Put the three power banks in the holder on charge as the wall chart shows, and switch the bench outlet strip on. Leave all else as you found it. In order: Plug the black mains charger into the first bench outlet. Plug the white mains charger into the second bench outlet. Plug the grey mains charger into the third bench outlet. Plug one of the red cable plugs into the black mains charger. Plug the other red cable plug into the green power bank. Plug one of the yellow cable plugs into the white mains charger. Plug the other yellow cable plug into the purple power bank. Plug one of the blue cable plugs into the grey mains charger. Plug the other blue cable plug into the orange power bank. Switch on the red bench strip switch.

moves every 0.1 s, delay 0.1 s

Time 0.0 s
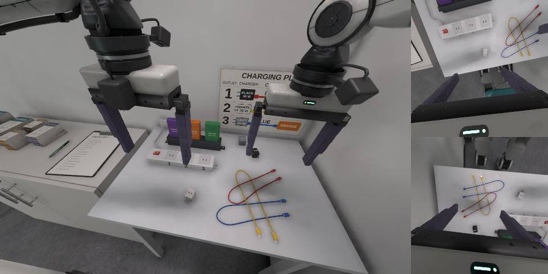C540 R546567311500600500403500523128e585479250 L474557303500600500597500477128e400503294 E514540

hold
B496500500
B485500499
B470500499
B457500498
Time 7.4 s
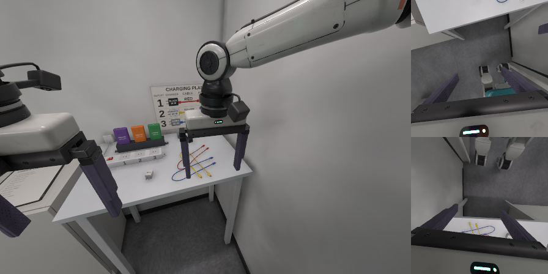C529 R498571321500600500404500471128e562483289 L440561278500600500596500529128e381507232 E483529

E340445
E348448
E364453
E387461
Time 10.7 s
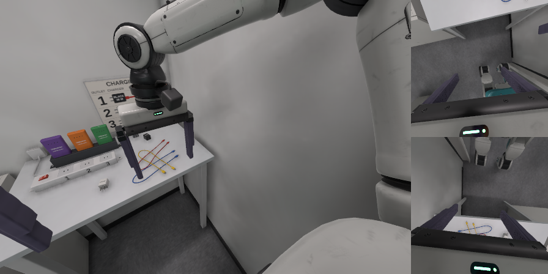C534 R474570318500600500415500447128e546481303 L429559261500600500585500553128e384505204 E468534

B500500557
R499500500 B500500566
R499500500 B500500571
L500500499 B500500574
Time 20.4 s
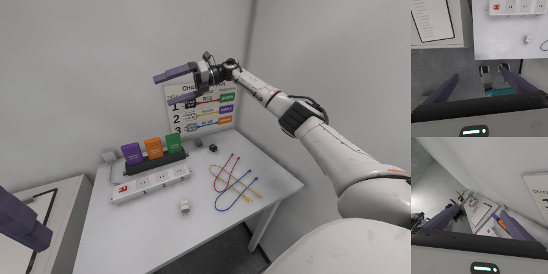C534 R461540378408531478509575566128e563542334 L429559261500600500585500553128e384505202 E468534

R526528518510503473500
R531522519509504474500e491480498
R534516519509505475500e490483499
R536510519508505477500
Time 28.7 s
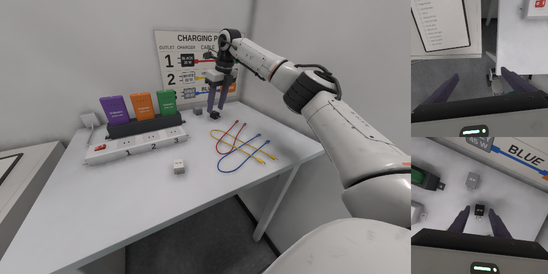C534 R511564400487598516577500564057e561525332 L397543261500600500585500553128e385503192 E468534

R500506501500500500496
R500506501
R500506500
R500506500
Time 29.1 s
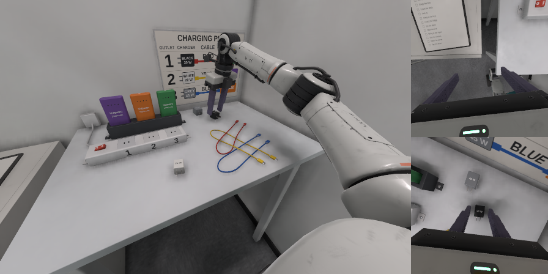C534 R511567400487598516577500564053e561526332 L397543261500600500585500553128e385503192 E468534

R500505501
R500505501
R500506500500500500497
R500506499
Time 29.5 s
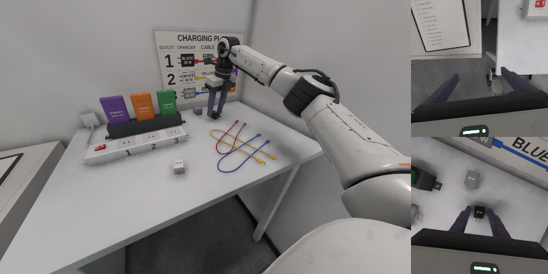C534 R511569400487598516577500564053e562527332 L397543261500600500585500553128e385503192 E468534

R500506500
R500506500
R500506500
R500505500
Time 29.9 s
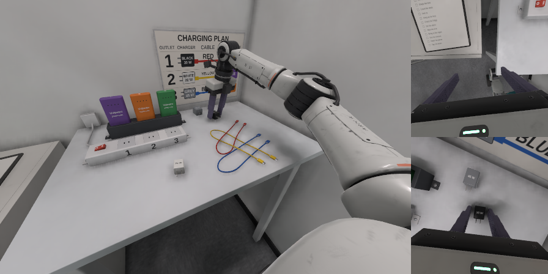C534 R511572400487598516577500564050e563529332 L397543261500600500585500553128e385503192 E468534

R500505500500500500496
R500506500
R500508500
R500501500
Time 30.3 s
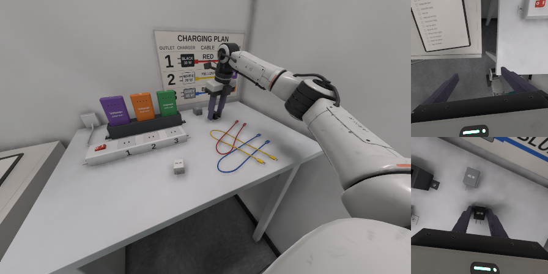C534 R510573401486598517577500564046e564530333 L397543261500600500585500553128e385503193 E468534

hold
hold
hold
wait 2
R500501500500500500460
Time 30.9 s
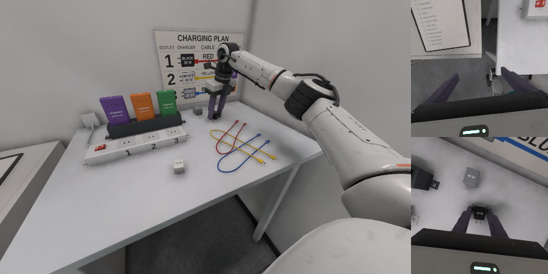C534 R511573400487598516577500564046e563529333 L397543261500600500585500553128e385503192 E468534

R500501500500500500460
R500501500500500500460
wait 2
R500501501499500501471
hold
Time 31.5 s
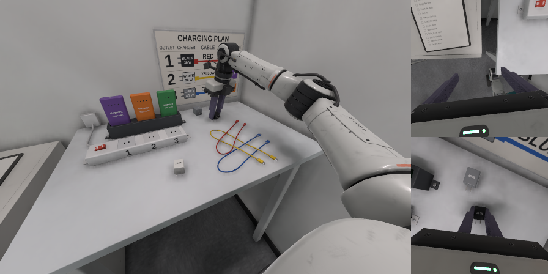C534 R510573400487598516577500564029e564529333 L397543261500600500585500553128e385503192 E468534

R500501500
hold
hold
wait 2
R500489500
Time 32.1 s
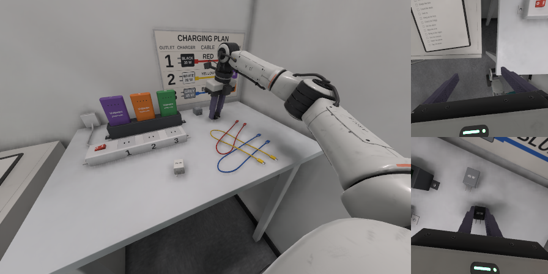C534 R510573400486598516577500564029e563529333 L397543261500600500585500553128e385503192 E468534

R500476499
R496461495
R492455489501501499500
R483467475501502499500
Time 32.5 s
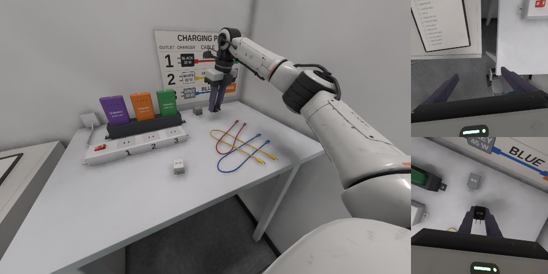C534 R510561399486598516577501564029e560525332 L397543261500600500585500553128e385503192 E468534

R475485462500504500500
R471496456499504500500
R470499455499504500500
R469501454499504500500
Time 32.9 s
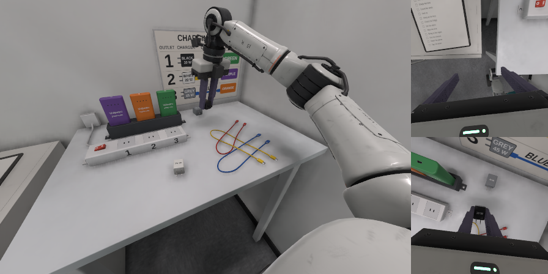C534 R499554383488598518580499560029e561521331 L397543261500600500585500553128e385503192 E468534

R469501453499505501500
R469500454499505501500e492489498
R469500454499504500500e487486497
R469500454499504500500e483489497
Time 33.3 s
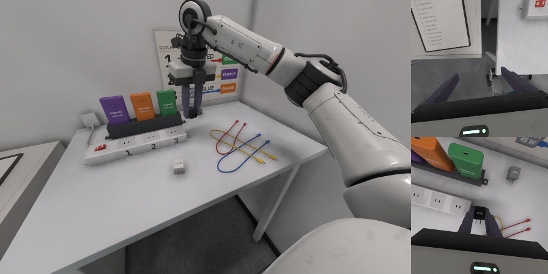C534 R485554363489598519584499554029e560520331 L397543261500600500585500553128e385503192 E468534

R469501454499504500500e480488496
R470500454499504500500e480482493
R470500454499504500500
R470503455500504501500
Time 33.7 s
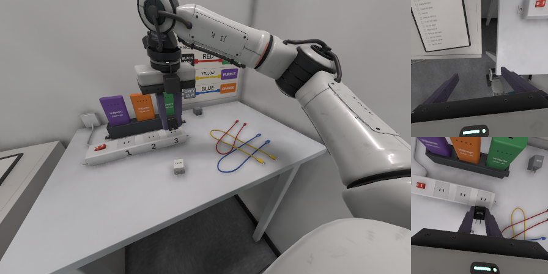C534 R472554342490598519588499548029e551513329 L397543261500600500585500553128e385503192 E468534

R472508458500504501500
R480521470499503500500
R489534484
R496536494
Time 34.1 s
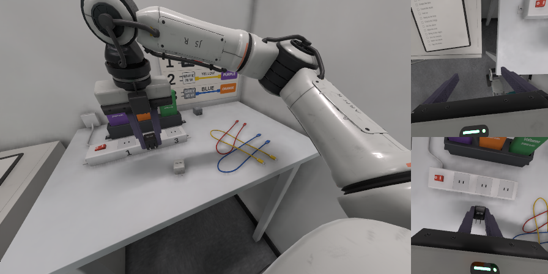C534 R462561327491598519590499543029e540511327 L397543261500600500585500553128e385503193 E468534

R499529498500500501500
R500519500
R500512501500500500510
R500506500
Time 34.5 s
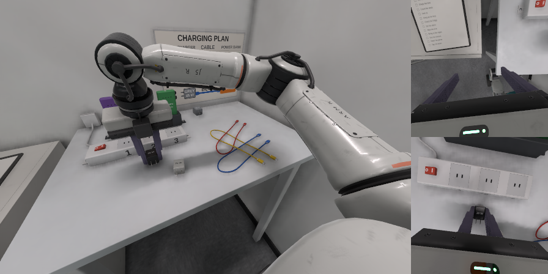C534 R461572326491598519590500543029e540517329 L397543261500600500585500553128e385503192 E468534

hold
hold
hold
hold
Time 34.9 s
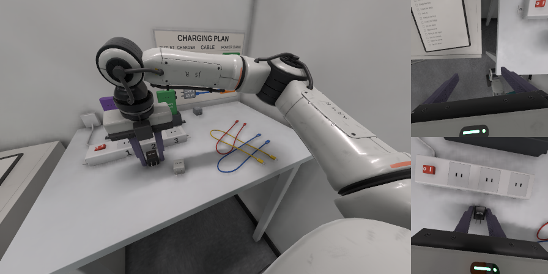C534 R461573326491598519590500543039e540518329 L397543261500600500585500553128e385503192 E468534

R500500500499500500500
R500500500495500498500
R500499500490500495500
R500499499486500493500
R501500499484500492500
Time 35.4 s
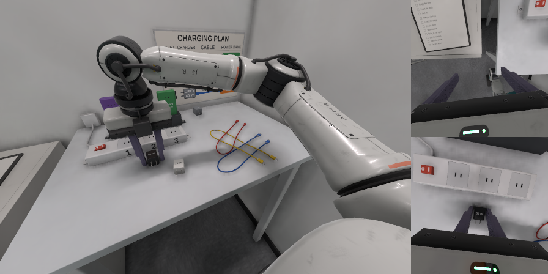C534 R461573326494599511590500543039e538518329 L397543261500600500585500553128e385503192 E468534

R501500499483500492500
R501499499483500492500e480503495
R500501499485500493500e481497493
R500501499488500494461
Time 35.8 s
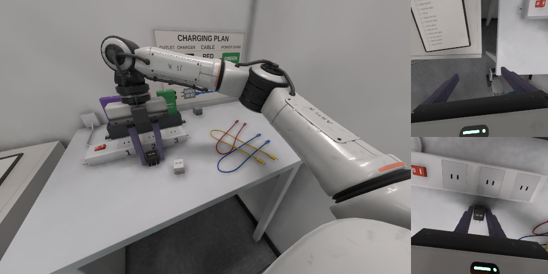C534 R462573326507599486590500543039e530521327 L397543261500600500585500553128e385503192 E468534

R500501499494500497500e491498496
hold
hold
hold
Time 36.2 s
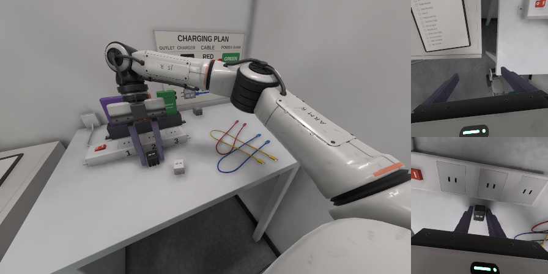C534 R461573325512596475590500543039e526520325 L397543261500600500585500553128e385503192 E468534

hold
hold
R500501500
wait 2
R500489500502500501500e502490497
R500477500505500502500e505478494
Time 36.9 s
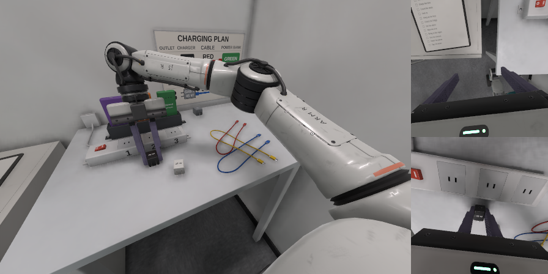C534 R462573325512596475590500543029e526520325 L397543261500600500585500553128e385503192 E468534

R498464500511500505500e511469492
R496458501516500508500
R493463501521500510500
R491473501523500511500
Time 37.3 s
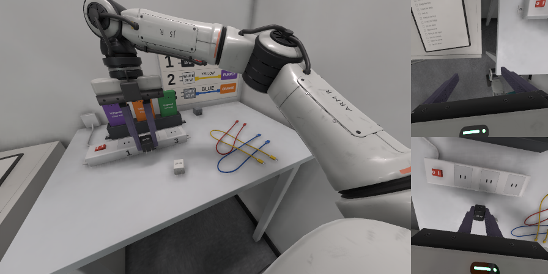C534 R460557326503600495590500543029e530508322 L397543261500600500585500553128e385503192 E468534

R490480501523500511500
R489483502523500511500
R489485502523500511500
R489487501523500512500
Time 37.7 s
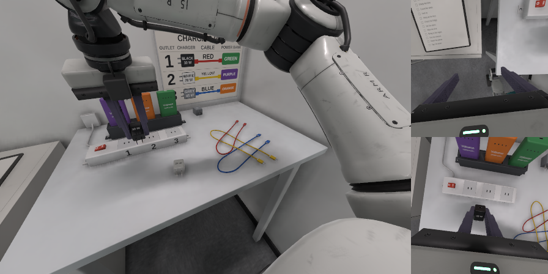C534 R456548326486594530590500543029e538498319 L397543261500600500585500553128e385503192 E468534

R488488502524500512500
R488489505524500511500e499490491
R486490507524500511500e494493492
R484492509524500511500
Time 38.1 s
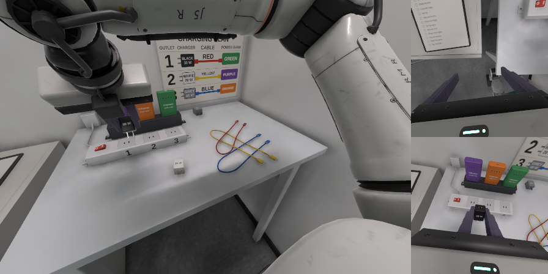C534 R450543328471573561590500543029e540492315 L397543261500600500585500553128e385503192 E468534

R481495514524500511500
R479500519523500511500
R477510523520500510500
R478519524517499508500
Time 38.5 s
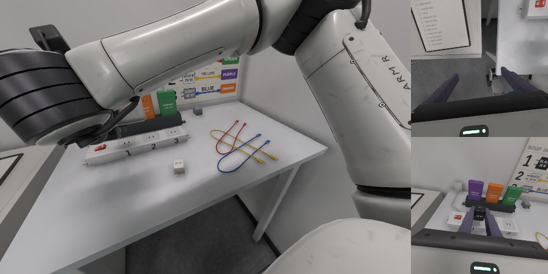C534 R442542335461542582590500543029e533491312 L397543261500600500585500553128e385503192 E468534

R485525517511499505500e477515502
R493525508505500502500
R498518502
R500512501
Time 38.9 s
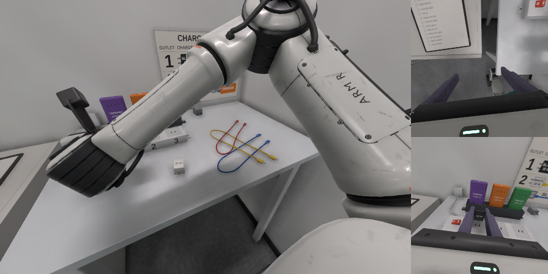C534 R436553340459528587590499543029e523497312 L397543261500600500585500553128e385503192 E468534

R501506500500500500500
hold
R500500500
hold
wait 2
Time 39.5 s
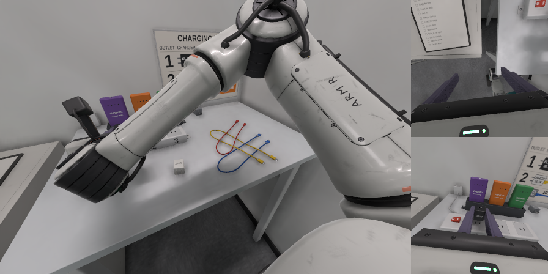C534 R436555341459528587590500543029e522499313 L397543261500600500585500553128e385503192 E468534

R500501501
R500502501
R501503501500500501500
R501504500
R500505500
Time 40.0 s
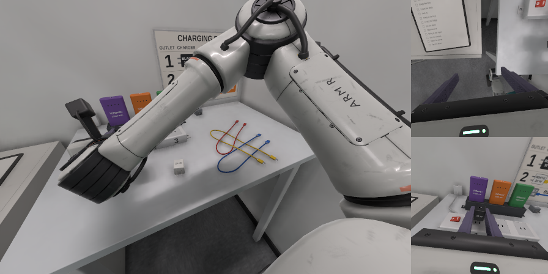C534 R437556341459528587590500543029e522500313 L397543261500600500585500553128e385503192 E468534

R499506500
R500506500
R500505500
R500505500
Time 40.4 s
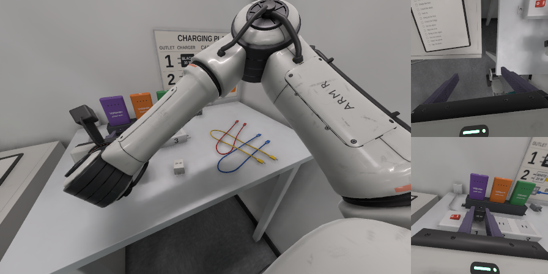C534 R436558341459527587590500543029e521501314 L397543261500600500585500553128e385503192 E468534

R500507500499500499500
R500509500
R500511500498500499500
R500512500497500499500
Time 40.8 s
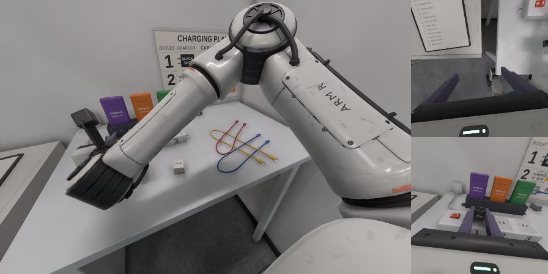C534 R436560341459527587590500543029e520502314 L397543261500600500585500553128e385503192 E468534

R500512500
R500514500497500498500
R500516500
R500518500496499497500
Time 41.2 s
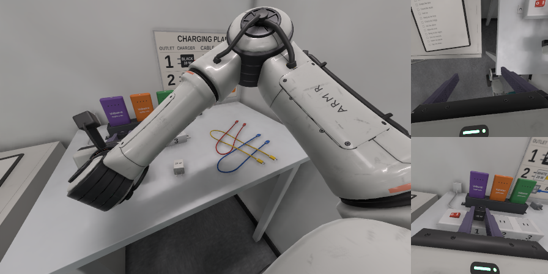C534 R436560341459527587591501542029e519503315 L397543261500600500585500553128e385503193 E468534

R500520500e499503501
R500519500496500498500
R500522500495500497500
R500524500
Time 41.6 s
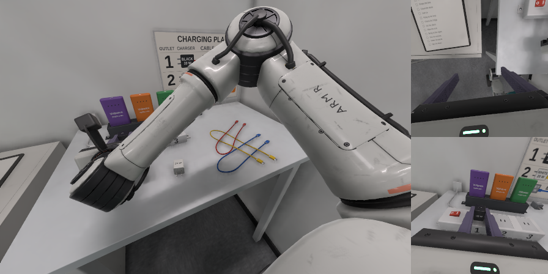C534 R436561342459527587590500543029e519503315 L397543261500600500585500553128e384503193 E468534

R499502502500500500500
hold
hold
hold
hold
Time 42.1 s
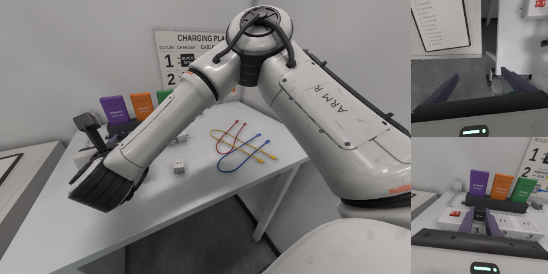C534 R436561341459527587590500543029e519503314 L397543261500600500585500553128e385503193 E468534

hold
R500500500
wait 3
R500500501500500500515
hold
hold
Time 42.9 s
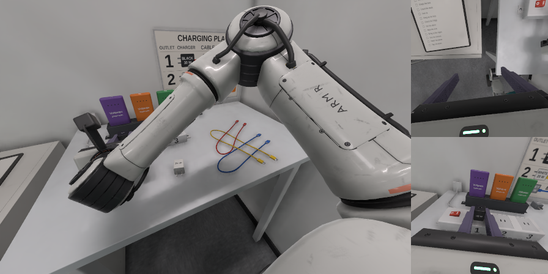C534 R436561341459527587590500543029e519503314 L397543261500600500585500553128e385503192 E468534

hold
hold
hold
R500500499
R502497494498500499500
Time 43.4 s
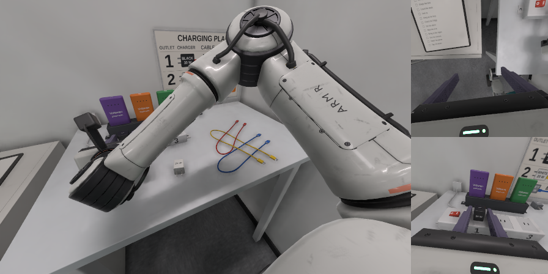C534 R436561341459527587591500543044e519503314 L397543261500600500585500553128e385503192 E468534

R506491486496500498500
R513481483490501496503
R520472482483503492507
R522471489478504490500
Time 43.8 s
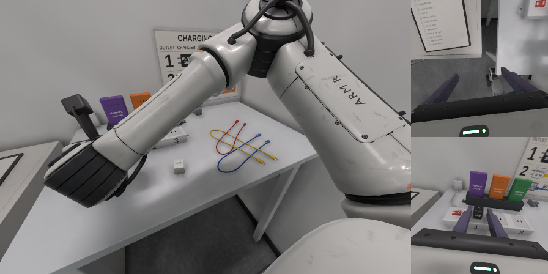C534 R441555336462539584591500541044e524499314 L397543261500600500585500553128e385503192 E468534

R521474499475505489510
R520479506473505490500
R520481507473505491503
R521485505474505491500
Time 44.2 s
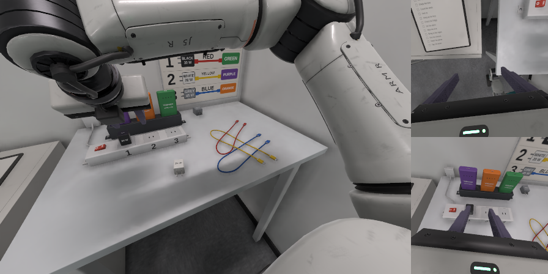C534 R450544335476572565594501535057e536494315 L397543261500600500585500553128e385503192 E468534

R522489500474505491500
R525496493473505491500
R528503486473505492500
R531508480473505492500
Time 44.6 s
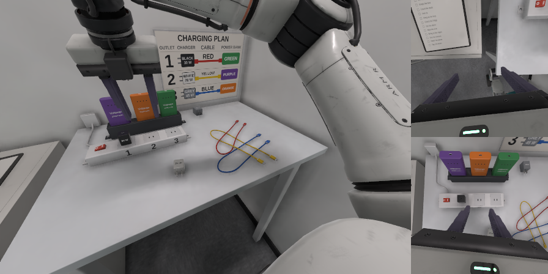C534 R460540334490595531596501527057e539496317 L397543261500600500585500553128e385503192 E468534

R532511477473505493500e512506506
R531520477474505494500e517508508
R531528478474505494500e519519515
R526536483478504495500
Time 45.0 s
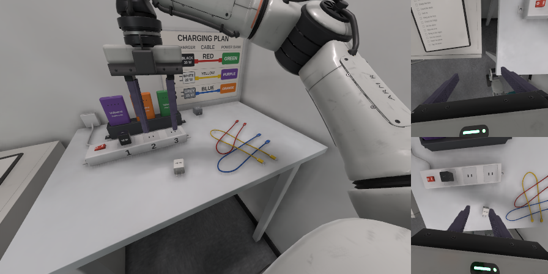C534 R474547324501600492598501520057e544500321 L397543261500600500585500553128e385503193 E468534

R518538489485503496500
R511530493491501498500
R506520497495501499500
R503510499497501499500
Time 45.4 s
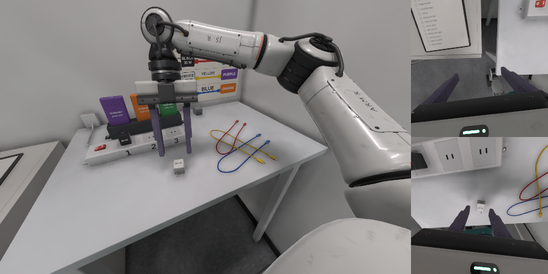C534 R481561319505596471599500517057e551510327 L397543261500600500585500553128e385503192 E468534

hold
hold
hold
hold
R500505499499500500497
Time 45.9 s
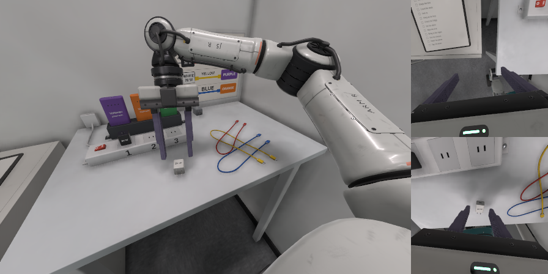C534 R482563319505595470599500516057e551512328 L397543261500600500585500553128e385503192 E468534

R500509497497500500491
R501513496495499500500
R501515497495499499486
R501515498
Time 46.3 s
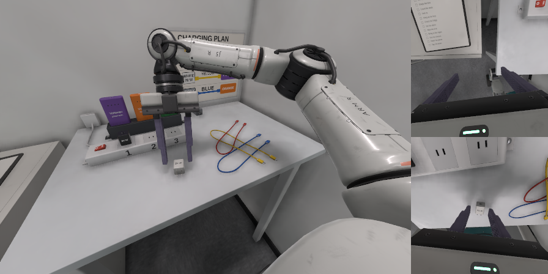C534 R482567318506593465599500517044e551514329 L397543261500600500585500553128e385503192 E468534

R500514499
R500510500
R500506500
hold
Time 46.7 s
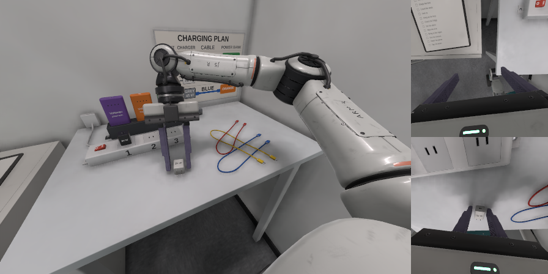C534 R482572318506593463599500517043e551517330 L397543261500600500585500553128e385503192 E468534

R500501500
R500501500500500500460
R500501500500500500460
R500501500500500500460
hold
R500501500500500500465
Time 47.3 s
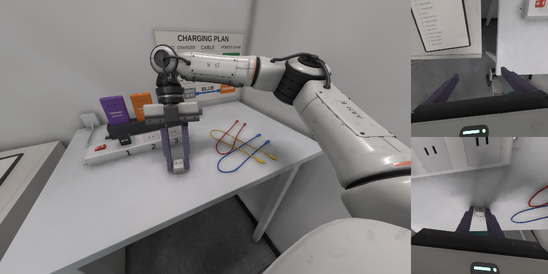C534 R482573318506593464599500517028e551518330 L397543261500600500585500553128e385503192 E468534

hold
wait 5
R500489500502500501500
R500476500506499501500
R497463502512498502500
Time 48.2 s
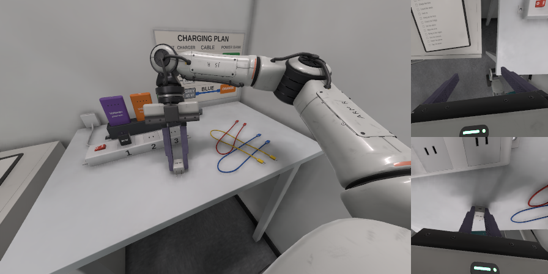C534 R482571318506593465599500517027e552517330 L397543261500600500585500553128e385503192 E468534

R494458505518497503500
R491463509522496504500e499467484
R488473511525495505500
R486481513526495506500
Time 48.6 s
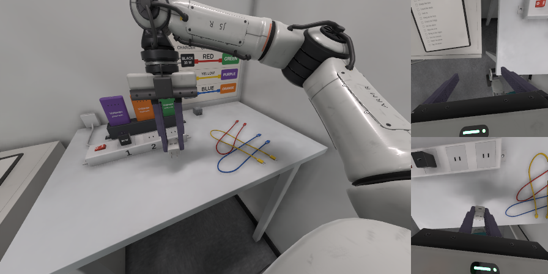C534 R480555320502599489598500521027e551505325 L397543261500600500585500553128e385503192 E468534

R486485513526495507500
R486486513525495507500
R486487514525495508500
R486488514525496508500
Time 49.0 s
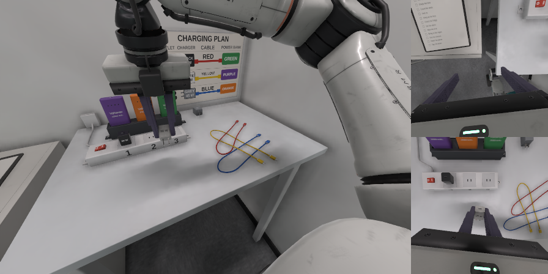C534 R473548326492596528596500529027e552496319 L397543261500600500585500553128e385503192 E468534

R486488515525496509500
R484489516525495509500
R483492518524495509500
R480495523524495510500e496497496
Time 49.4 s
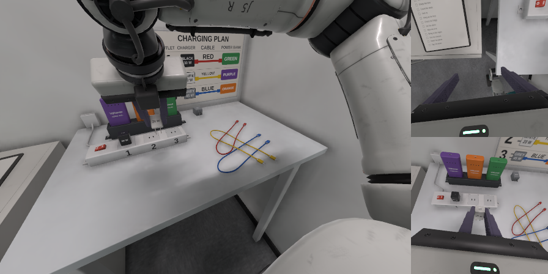C534 R467542332478576561594500535027e553492316 L397543261500600500585500553128e385503192 E468534

R477500527524495510500
R477510528521496509500
R479520527517497508500
R486525518511497505500
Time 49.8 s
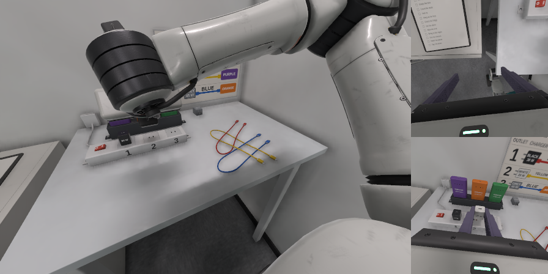C534 R458543343464548580591500541027e549493317 L397543261500600500585500553128e385503192 E468534

R493525508506498503500
R498519503
R500512501
R501506500e497499499
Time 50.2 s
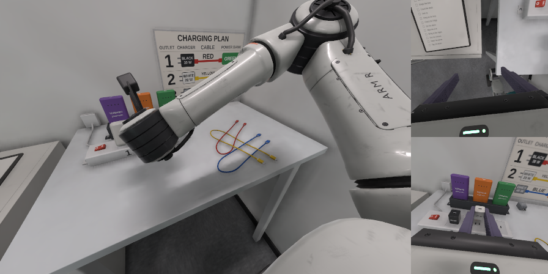C534 R453553348459536584590500544027e544499321 L397543261500600500585500553128e385503192 E468534

Re498498498
R500500500
hold
L500500500
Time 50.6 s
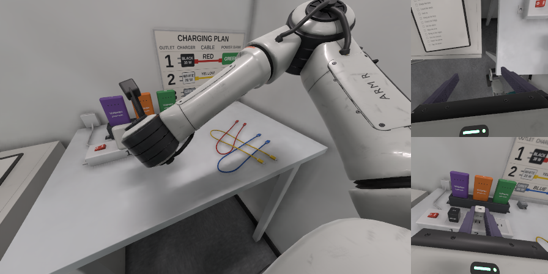C534 R454554348460536584590500544027e543499321 L397543261500600500585500553128e385503192 E468534

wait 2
R500501500500501500500
R500502500499501500500
R500503500
R501504500
